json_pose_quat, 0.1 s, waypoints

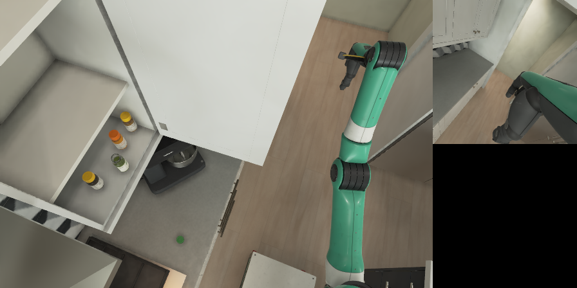R 794 208 1638, 3 4 -100, 100 2 3, 58, tips 22 4 153, 21 111 154, 8 54 93. Camera 25 395 2420, 40 17 -90, 36 -93 -1
{"arm": {"position": [0.794, 0.208, 1.638], "rotation": [0.004, -0.698, -0.715, -0.023], "gripper": 0.058, "thumb": [0.022, 0.004, 0.153], "index": [0.021, 0.111, 0.154], "middle": [0.008, 0.054, 0.093]}}

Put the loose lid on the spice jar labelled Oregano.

{"arm": {"position": [0.809, 0.218, 1.608], "rotation": [0.005, -0.692, -0.721, -0.037], "gripper": 0.047, "thumb": [0.022, 0.013, 0.153], "index": [0.022, 0.101, 0.155]}}
